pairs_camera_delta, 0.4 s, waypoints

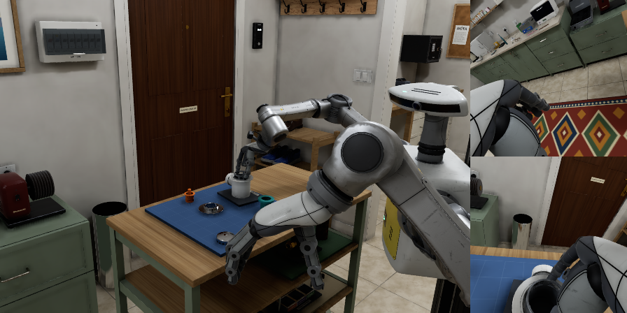R 23 63 1568, -34 93 15, -35 -27 90, 34, tips 13 15 134, 16 84 135, 7 48 68, -11 47 60. L 63 176 616, -2 95 30, 98 8 -19, 104, tips 9 10 133, 25 -112 135, 7 -113 135, -11 -113 131. Camera 1511, 2 -95 -30

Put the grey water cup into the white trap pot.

R: position x=+0 y=-4 z=-2 rotation rx=+0.0 ry=+0.5 rz=+0.2 grip=+2 thumb thumb_x=+0 thumb_y=-2 thumb_z=+0 index index_x=+0 index_y=+1 index_z=+0 middle middle_x=+0 middle_y=-1 middle_z=+0 ring ring_x=+0 ring_y=-1 ring_z=+0 | L: position x=+0 y=+0 z=+0
